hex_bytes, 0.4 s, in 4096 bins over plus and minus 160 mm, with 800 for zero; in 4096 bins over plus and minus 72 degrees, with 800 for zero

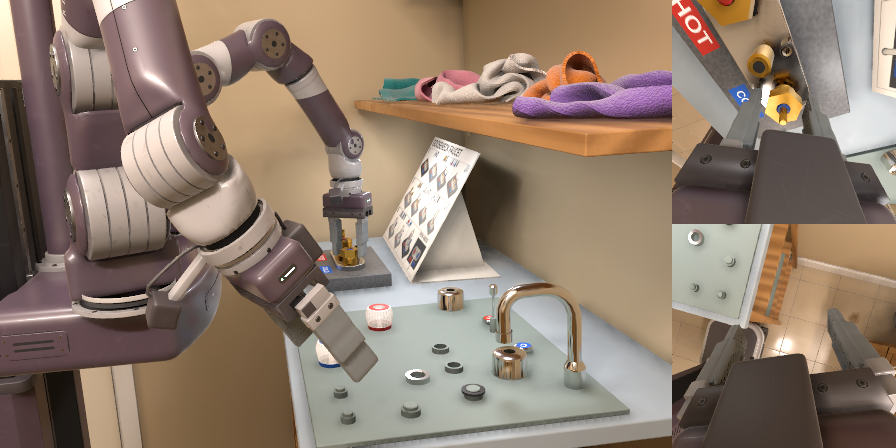R -21 237 578, 47 83 29, 53 -1 -85, 94. L 9 353 1379, 0 100 0, 90 0 -44, 48. Base. Camera 423, -1 21 98, 100 6 0

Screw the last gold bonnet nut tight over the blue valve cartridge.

8008008008008008000028018018018007FE2A37D9800800800
